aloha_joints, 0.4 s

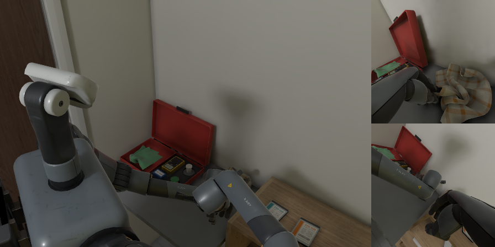R joints 70 49 -76 115 -133 59 -123, 450 37 995, 1 0 -100, 84 55 1, 20, tips 17 28 124, 25 66 125, 6 65 125, -14 65 121. L joints 26 21 -39 67 -11 -81 130, 637 274 824, 34 -1 -94, -12 -99 -4, 0, tips 16 -42 125, 24 -55 126, 6 -54 126, -13 -48 121. Torso joints 753. Base. Camera 5 -553 1855, 41 71 -57, 87 -50 0
[0.447, 0.358, -0.674, 1.164, -0.193, -1.409, 2.263, 0.00, 0.016, -0.042, 0.125, 0.024, -0.055, 0.126, 0.006, -0.054, 0.126, -0.013, -0.048, 0.121, 1.219, 0.857, -1.332, 2.012, -2.316, 1.037, -2.138, 0.21, 0.017, 0.028, 0.124, 0.025, 0.066, 0.125, 0.006, 0.065, 0.125, -0.014, 0.065, 0.121, 0.753, 0.000, 0.000, 0.000]

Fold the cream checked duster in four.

[0.438, 0.396, -0.653, 1.261, -0.146, -1.430, 2.135, 0.00, 0.020, -0.068, 0.115, 0.023, -0.039, 0.120, 0.006, -0.046, 0.122, -0.013, -0.047, 0.121, 1.217, 0.857, -1.330, 2.006, -2.313, 1.028, -2.141, 0.28, 0.017, 0.023, 0.124, 0.025, 0.070, 0.125, 0.006, 0.070, 0.125, -0.014, 0.070, 0.121, 0.753, 0.000, 0.000, 0.000]
